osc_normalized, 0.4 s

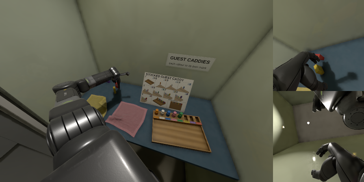R 242 -260 443, 83 -10 55, -52 24 82, 50, tips 15 14 124, 24 79 125, 6 80 125, -10 40 66, -22 39 59. L 372 679 140, 0 0 -100, -51 -86 0, 74, tips 15 -2 125, 24 -91 126, 6 -91 125, -10 -40 66, -21 -39 60. Base. Head 48 43. Camera 44 64 687, 49 55 -68, 74 -67 0

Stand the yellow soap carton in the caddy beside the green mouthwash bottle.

[0.000, 0.000, 0.000, 0.000, 0.000, 0.000, -0.05, 0.000, 0.000, 0.000, 0.000, 0.000, 0.000, 0.000, 0.000, 0.000, 0.000, 0.000, 0.000, 0.000, 0.000, 0.000, -0.087, 0.403, -0.123, 0.000, -0.010, 0.131, -0.52, 0.000, 0.000, 0.000, 0.000, 0.000, 0.000, 0.000, 0.000, 0.000, 0.000, 0.000, 0.000, 0.000, 0.000, 0.000, 0.000, 0.000, 0.000, 0.000, 0.000]
